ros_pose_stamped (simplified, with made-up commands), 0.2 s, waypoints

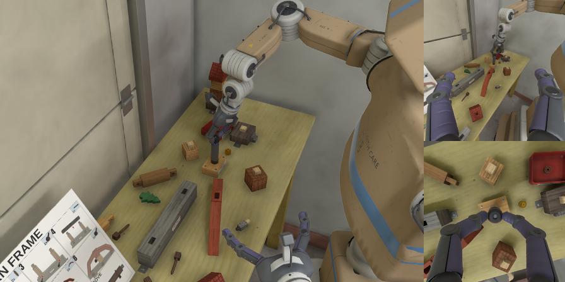R 440 -367 142, 25 -19 -95, -61 -80 0, 21, tips 0 -18 146, 0 20 147. L 312 178 388, 25 -94 -22, -95 -28 12, 126, tips 0 75 146, 0 -74 147. Base. Camera 385 702 1035, 5 -76 -65, -100 -9 3
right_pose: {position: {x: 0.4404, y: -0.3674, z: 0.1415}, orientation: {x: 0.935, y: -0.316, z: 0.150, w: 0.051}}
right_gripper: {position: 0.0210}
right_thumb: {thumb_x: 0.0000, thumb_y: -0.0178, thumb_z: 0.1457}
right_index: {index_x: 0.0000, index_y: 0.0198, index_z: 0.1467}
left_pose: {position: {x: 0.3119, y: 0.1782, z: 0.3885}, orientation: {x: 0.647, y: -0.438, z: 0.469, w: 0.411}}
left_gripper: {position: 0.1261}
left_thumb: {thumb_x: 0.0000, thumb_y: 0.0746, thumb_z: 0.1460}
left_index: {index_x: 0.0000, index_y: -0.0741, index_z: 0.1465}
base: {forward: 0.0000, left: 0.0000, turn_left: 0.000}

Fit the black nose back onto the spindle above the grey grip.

right_pose: {position: {x: 0.4394, y: -0.3676, z: 0.1360}, orientation: {x: 0.936, y: -0.315, z: 0.151, w: 0.051}}
right_gripper: {position: 0.0060}
right_thumb: {thumb_x: 0.0000, thumb_y: -0.0117, thumb_z: 0.1437}
right_index: {index_x: 0.0000, index_y: 0.0108, index_z: 0.1439}
